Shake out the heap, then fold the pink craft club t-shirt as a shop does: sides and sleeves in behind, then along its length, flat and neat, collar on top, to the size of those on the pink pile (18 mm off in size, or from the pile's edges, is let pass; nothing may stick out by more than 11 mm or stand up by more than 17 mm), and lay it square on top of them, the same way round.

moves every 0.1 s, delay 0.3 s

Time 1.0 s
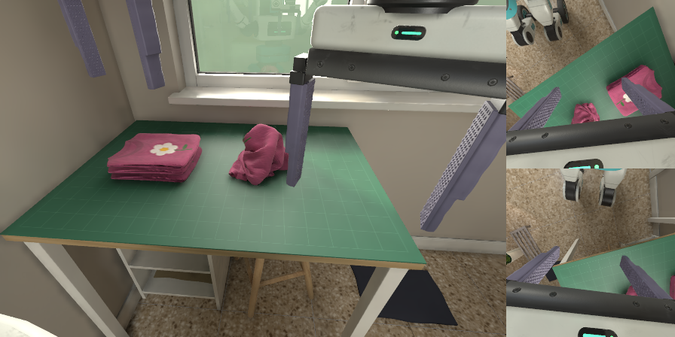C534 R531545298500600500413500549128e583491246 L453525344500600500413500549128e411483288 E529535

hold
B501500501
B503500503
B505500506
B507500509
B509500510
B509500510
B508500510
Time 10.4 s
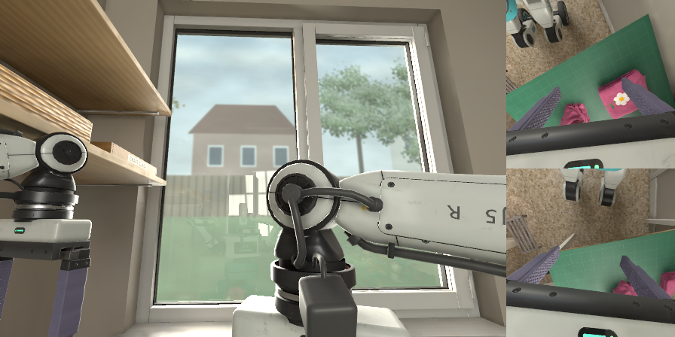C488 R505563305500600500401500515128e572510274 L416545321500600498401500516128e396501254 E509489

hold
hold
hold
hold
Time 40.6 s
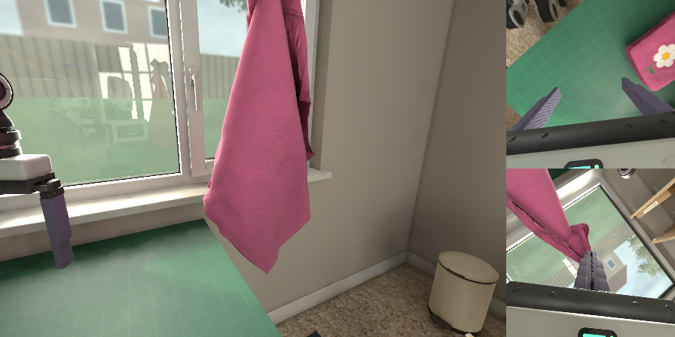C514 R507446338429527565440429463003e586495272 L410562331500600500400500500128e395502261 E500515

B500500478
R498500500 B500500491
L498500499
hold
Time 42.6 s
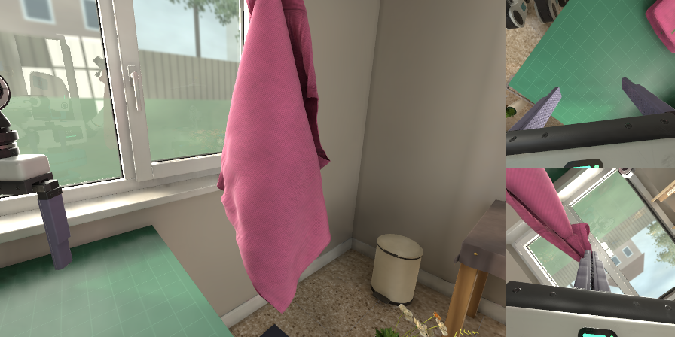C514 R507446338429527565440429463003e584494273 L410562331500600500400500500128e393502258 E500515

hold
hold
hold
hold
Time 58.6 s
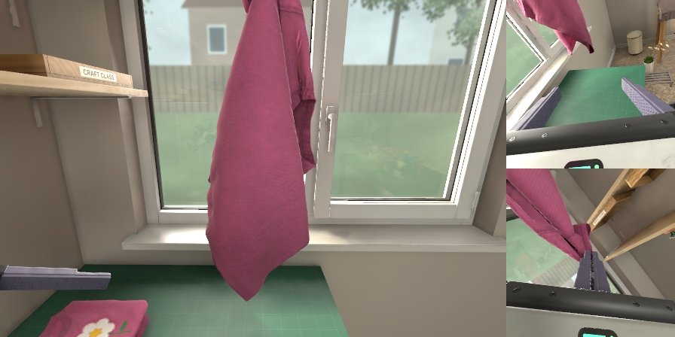C514 R507446338429527565439429464003e584494273 L455570310579541546540524411128e373581221 E500515

hold
hold
hold
hold
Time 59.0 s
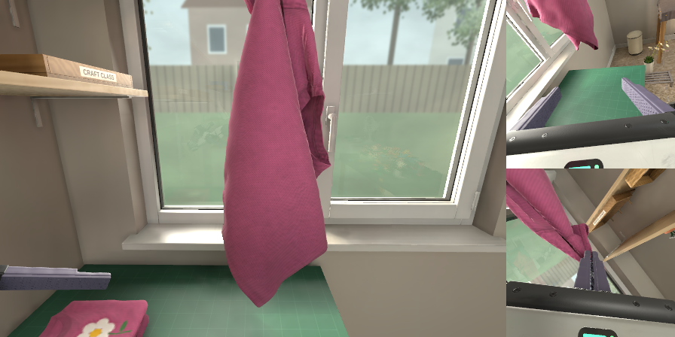C514 R507446338429527565439429464003e584494273 L455570310579541546540524411128e373581221 E500515

hold
hold
hold
hold
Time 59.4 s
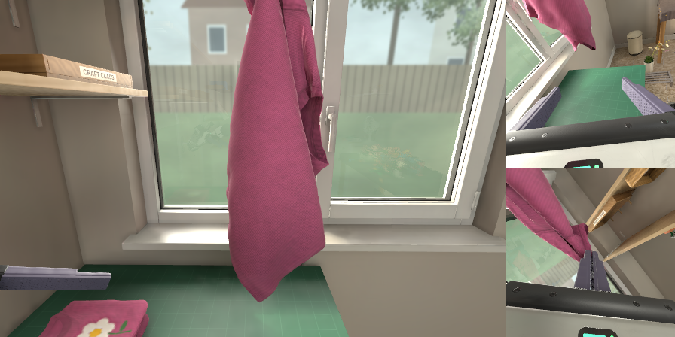C514 R507446338429527565439429464003e584494273 L455570310579541546540524411128e373581221 E500515

hold
hold
hold
hold
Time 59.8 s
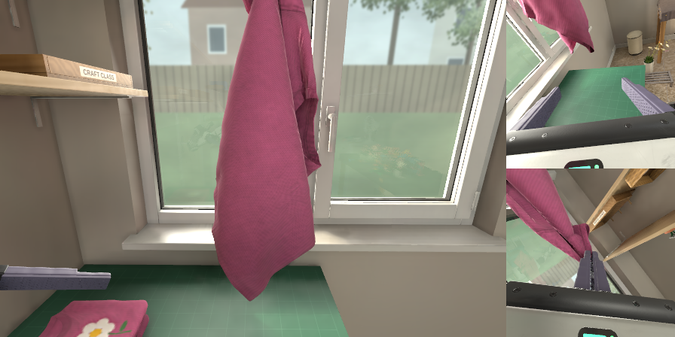C514 R507446338429527565439429464003e584494273 L455570310579541546540524411128e373581221 E500515

hold
hold
hold
hold
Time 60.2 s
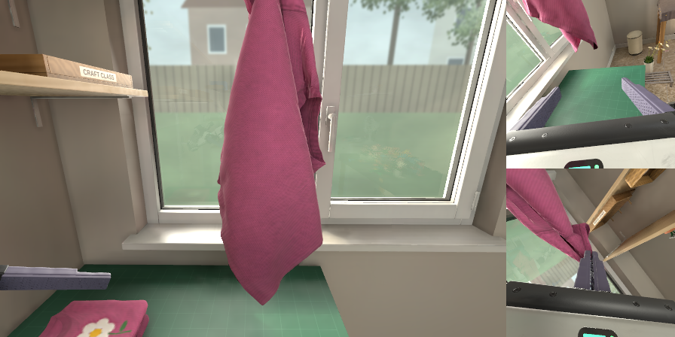C514 R507446338429527565439429464003e584494273 L455570310579541546540524411128e373581221 E500515

hold
hold
hold
hold
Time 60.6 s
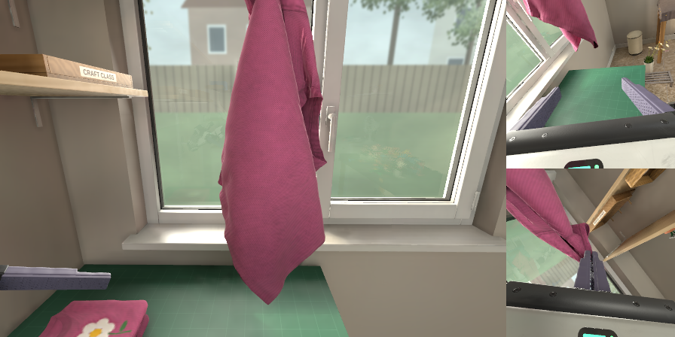C514 R507446338429527565439429464003e584494273 L455570310579541546540524411128e373581221 E500515

hold
hold
hold
hold
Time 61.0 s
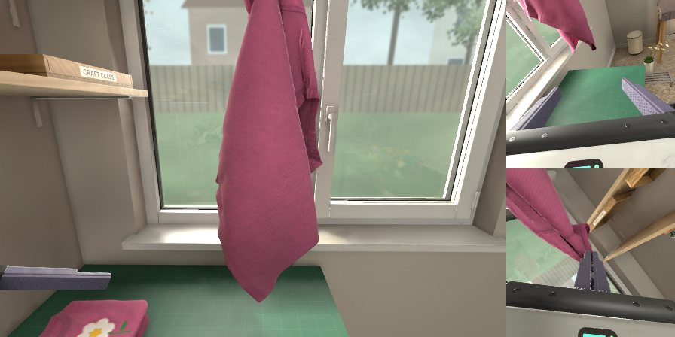C514 R507446338429527565439429464003e584494273 L455570310579541546540524411128e373581221 E500515

hold
hold
hold
hold
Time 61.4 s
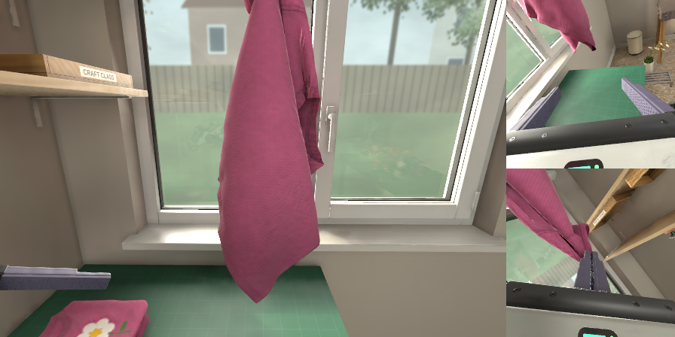C514 R507446338429527565439429464003e584494273 L455570310579541546540524411128e373581221 E500515

hold
hold
hold
R500502499500499500500 L500500501
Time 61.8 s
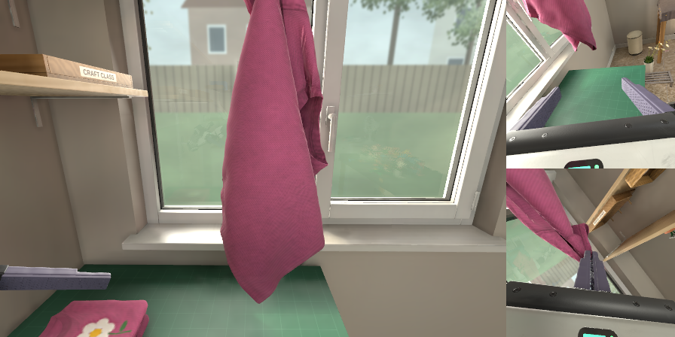C514 R507446338429527565439429464003e584494273 L455570310579541546540524411128e373581221 E500515

R500505498500497500500 L501500502499501500496
R500508498500496500500 L501500504
R500510498500494500500 L501501505499501499491
R499514496500492500500 L502501506498502499500
R499517495500491500500 L503501507497502499494
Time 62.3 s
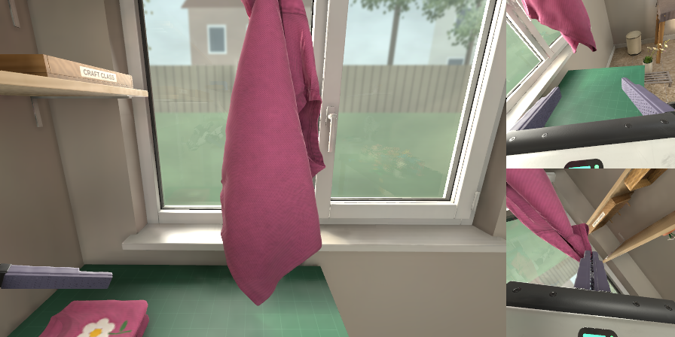C514 R507448338427527563441429462003e585496275 L455570311579541545539523411128e372579222 E500515

R500519494500490500500 L503501509497502499500
R500520493500488500500 L502501509498502499495
R500521493500488500500 L502501509498502499500
R499521493500488500500 L502501509497503499494
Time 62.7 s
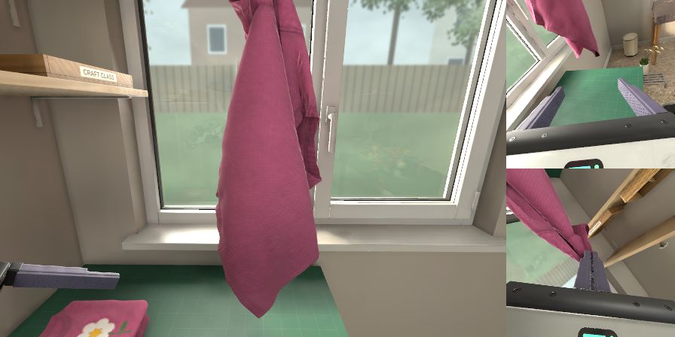C514 R506455336420527553446429454003e590503279 L456570314581541541537519409113e370574226 E500515

R499521493500489500500 L502501510497503499500e499490514
R499521493500489500500 L502501510497502500494e500495514
R500521493500488500500 L502501509497502499500e503502515
R500521493500488500500 L503501509497502499494
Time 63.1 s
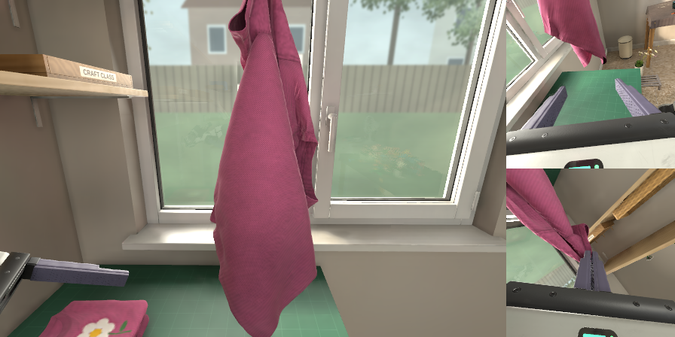C514 R506465333412527539455429446003e594512283 L457571318583542536533515407102e369570231 E500515

R500521494500488500500 L503502510497502499500
R500521493500489500500 L502502509497502499495
R500521493500489500500 L502501509497502499500
R501521493500488500500 L502501509498503499494
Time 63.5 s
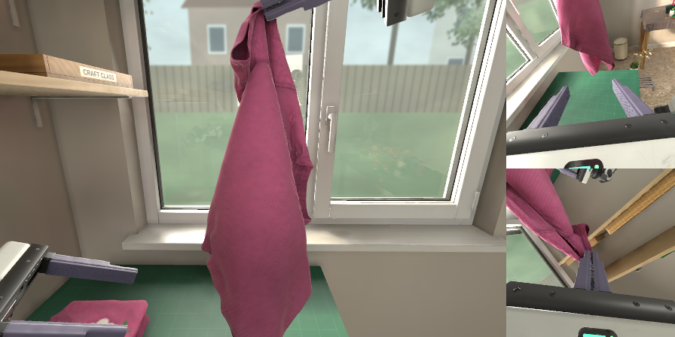C514 R506474330406527523465429439003e596520286 L458571322585542531530510405090e371572239 E500515

R501521493500488500500 L503501509498503499500
R500521493499489500500 L503501509497502500495
R500520493500489499500 L502501509497502500500
R501517493500490500500 L502501508498502499497
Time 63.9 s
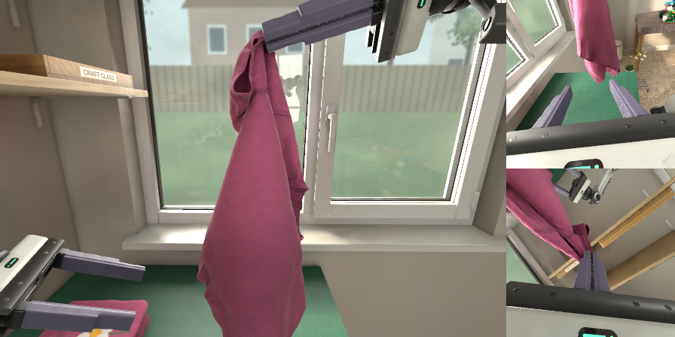C514 R507483327404526507476429433003e596528289 L459572326587542526526506404079e375576246 E500515

R501515495500492500500 L502501507498502499500
R501513496500493500500 L502500505
R501508497500495500500 L501500504499501500500
R500505498500497500500
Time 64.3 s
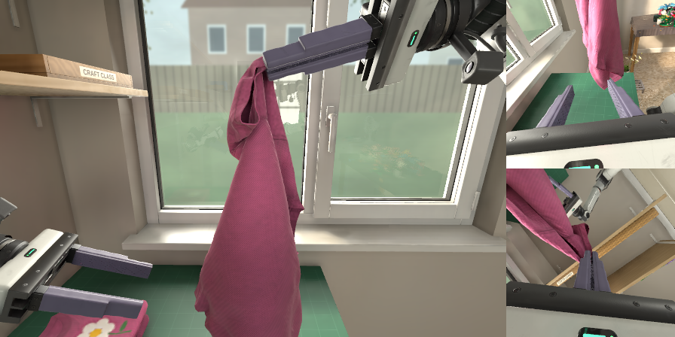C514 R507491324404527493485429431003e595534291 L460572330588542521523501403071e378577252 E500515

R500502499 L500500501
R500501499
hold
hold
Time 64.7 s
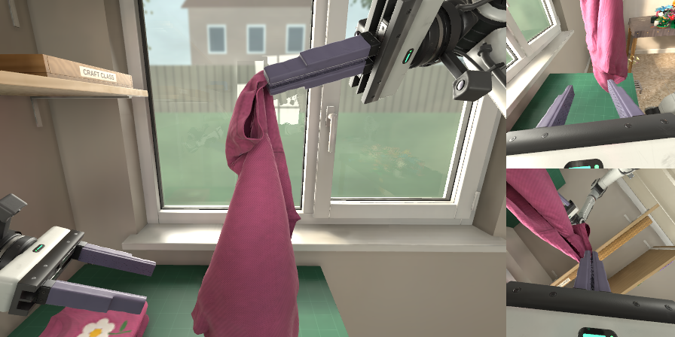C514 R507494323404527488489429430003e594535292 L460572331588542520522501402071e379578254 E500515

hold
hold
hold
hold
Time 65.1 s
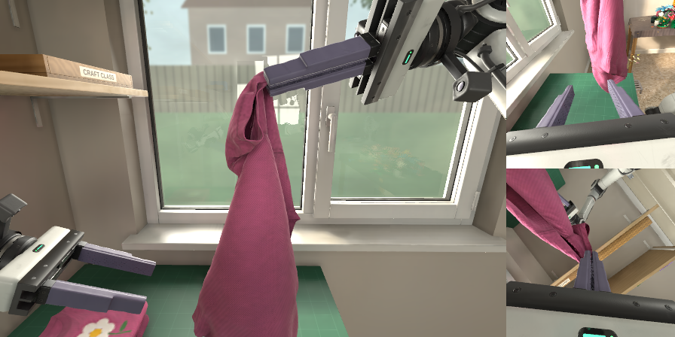C514 R507494323404527488489429430003e594536292 L460572331588542520522501402071e379578254 E500515

E500509
E500531
E500559
E500575
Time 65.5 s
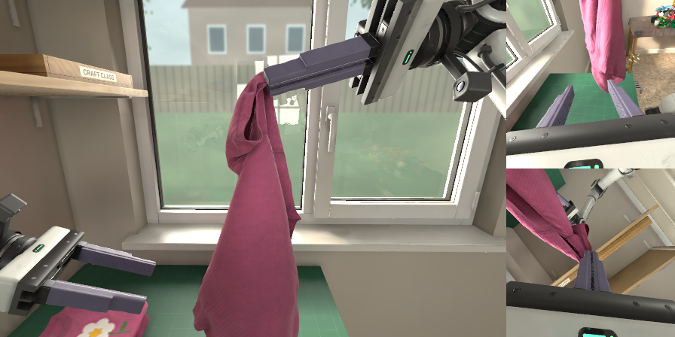C515 R507493323404527488489429430003e594535292 L460572331588542520522501402071e379577254 E500515

E500569
E500545
hold
hold
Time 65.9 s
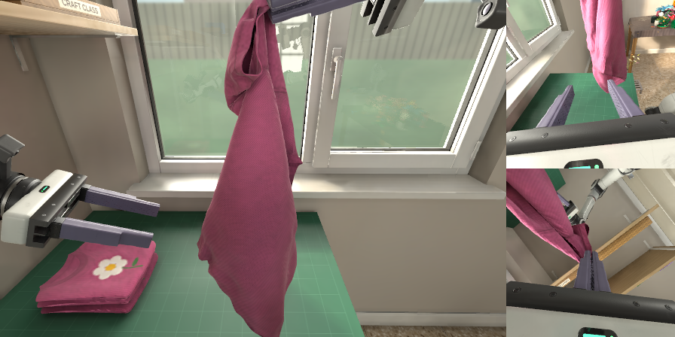C530 R507487324404527488489429430003e594529293 L460566332588542520522501402071e379571255 E500531

hold
hold
hold
hold
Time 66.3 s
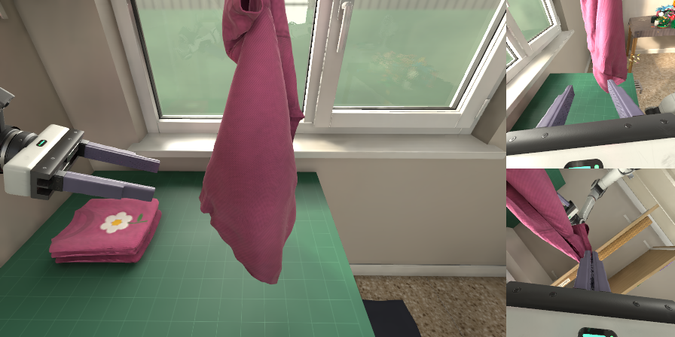C535 R507485324404527488489429430003e594527293 L460564332588542520522501402071e379569255 E500535

hold
hold
hold
hold
hold
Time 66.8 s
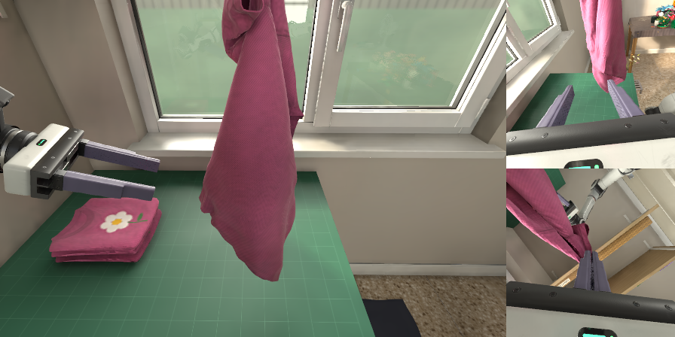C535 R507485324404527488489429430003e594527293 L460564332588542520522501402071e379569255 E500535

hold
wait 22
L503500498499501500500
L507500495499503500500
L513500492500505499500
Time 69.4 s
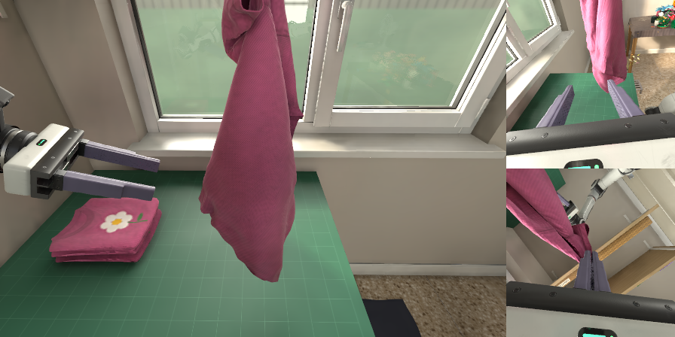C535 R507485324404527488489429430003e594527293 L460564332588542520522501402071e379569255 E500535

L517501490501507499500
L520502489500508499500
L520502490500508500500
L520502493500508500500
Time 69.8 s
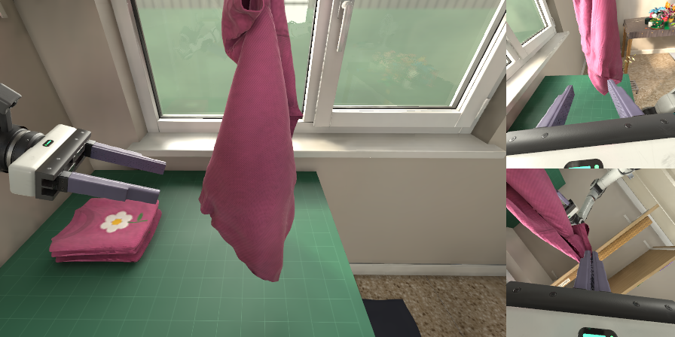C535 R507485324404527488489429430003e594527293 L465564329590542514515500401071e381571258 E500535

L520503496500506500500
L520505498500503500500
L520507500
L519509501
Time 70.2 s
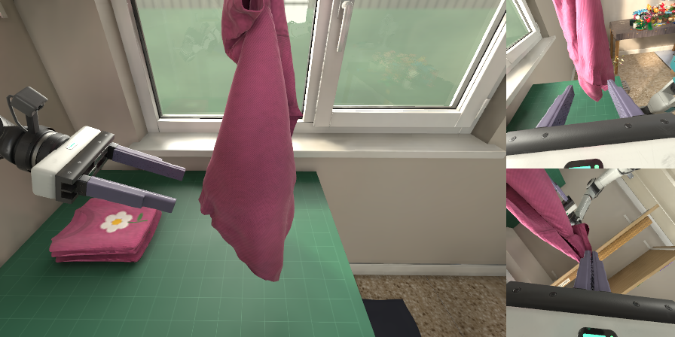C535 R507485324404527488489429430003e594527293 L474566326591541503504500400071e385573263 E500535

L518509501
L513507500
L508505500
L504503500
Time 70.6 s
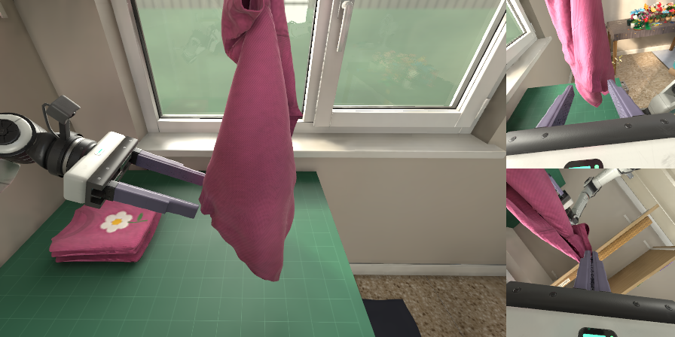C535 R507485324404527488489429430003e594527293 L483569326591541503503500400071e389575266 E500535

hold
hold
hold
L500498500500500500494
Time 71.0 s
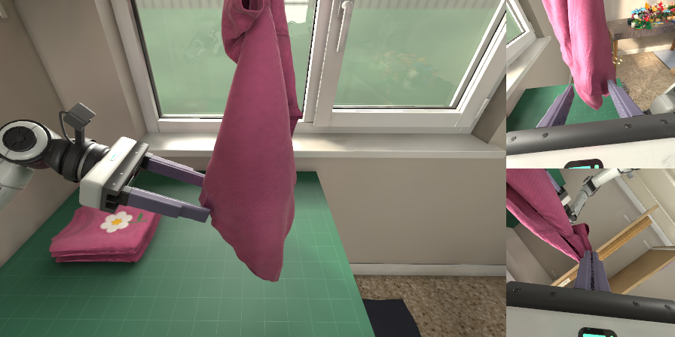C535 R507485324404527488489429430003e594527293 L485570326591541503503500400071e390576266 E500535

L501497500500500500489
L503496500
L503497500
hold
L500499500
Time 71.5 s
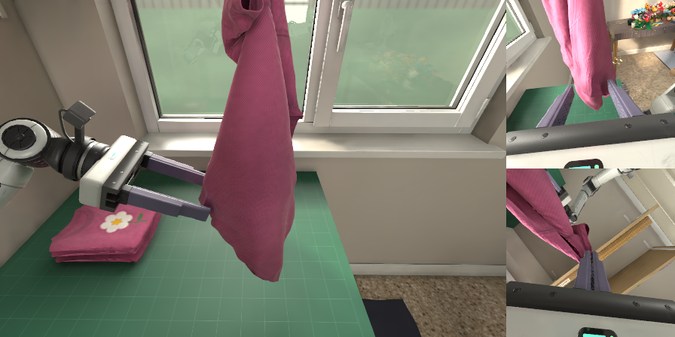C535 R507485324404527488489429430003e594527293 L486569326591541503503500400065e390576267 E500535

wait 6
L500500500500500500488
hold
hold
hold
hold
hold
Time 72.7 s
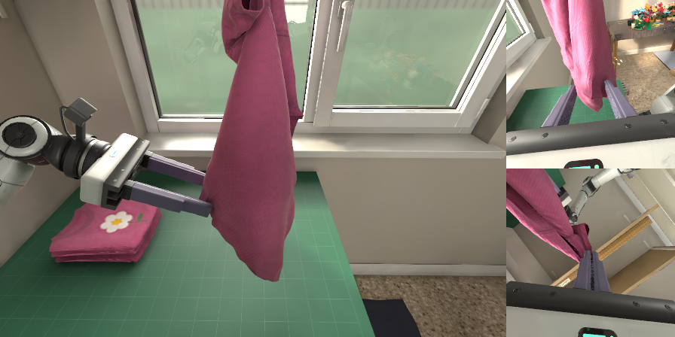C535 R507485324404527488489429430003e594527293 L486569326591541503503500400060e390576267 E500535

L500500500500500500488
hold
hold
hold
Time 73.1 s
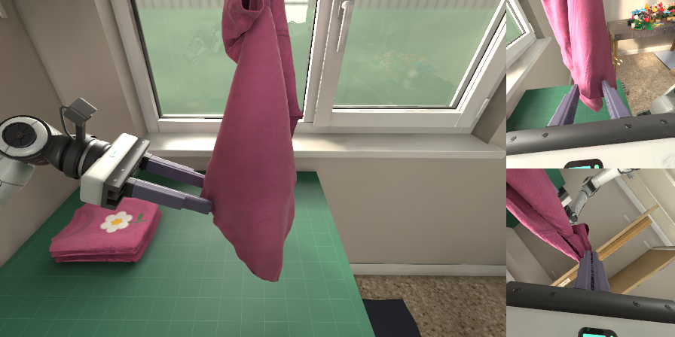C535 R507485324404527488489429430003e594527293 L486569326591541503503500400038e390576267 E500535

L500500500500500500490
L500500500500500500490
L500500500500500500497
hold
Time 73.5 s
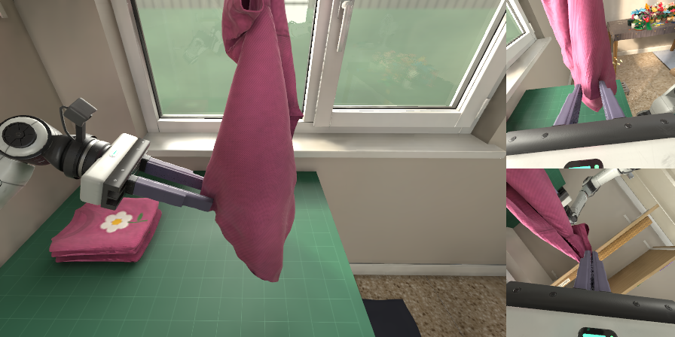C535 R507485324404527488489429430003e594527293 L486569326591541503503500400027e390576267 E500535

hold
hold
hold
hold
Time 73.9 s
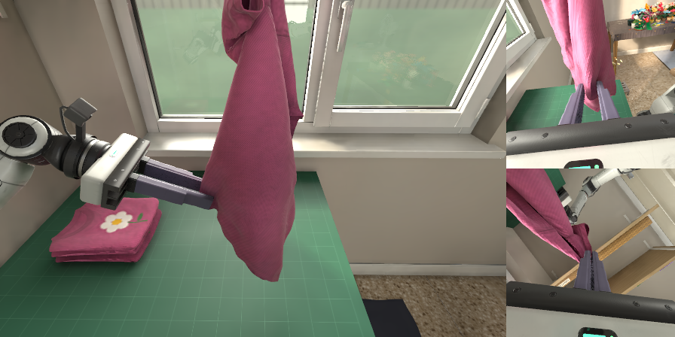C535 R507485324404527488489429430003e594527293 L486569326591541503503500400026e390576267 E500535

L500500500500500500490
hold
L500500500500500500497
hold
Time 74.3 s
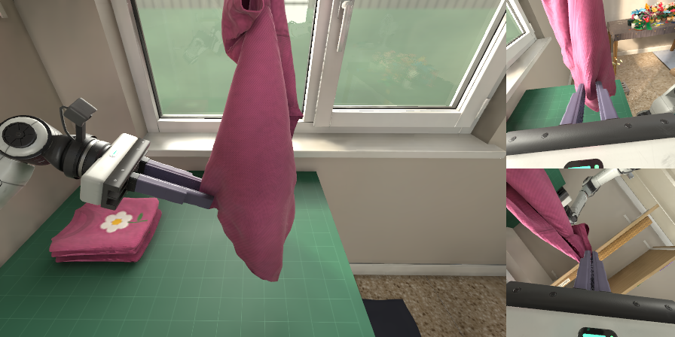C535 R507485324404527488489429430003e594527293 L486569326591541503503500400014e390576267 E500535

hold
hold
L500500500500500500495
L500500500500500500495
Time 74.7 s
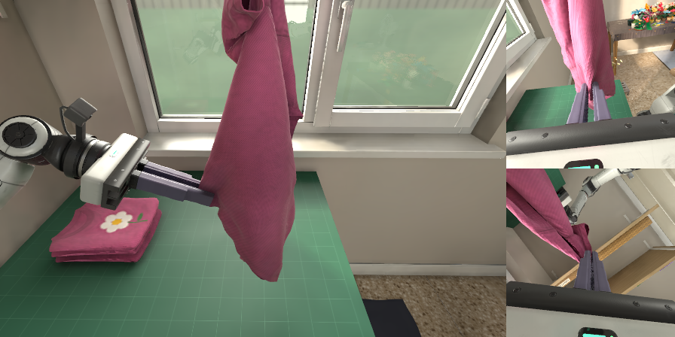C535 R507485324404527488489429430003e594527293 L486569326591541503503500400010e390576267 E500535

hold
hold
hold
L500500500500500500490
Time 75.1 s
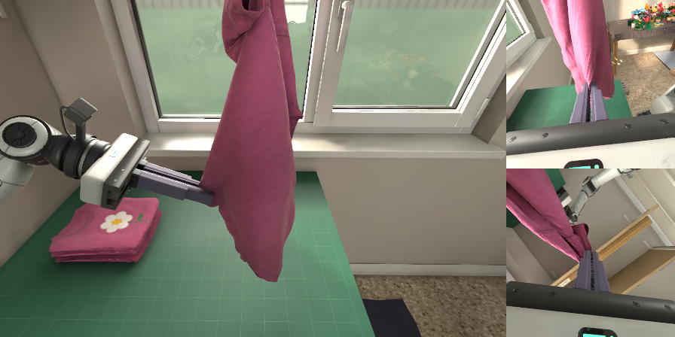C535 R507485324404527488489429430003e594527293 L486569326591541503503500400004e390576267 E500535

hold
hold
hold
hold
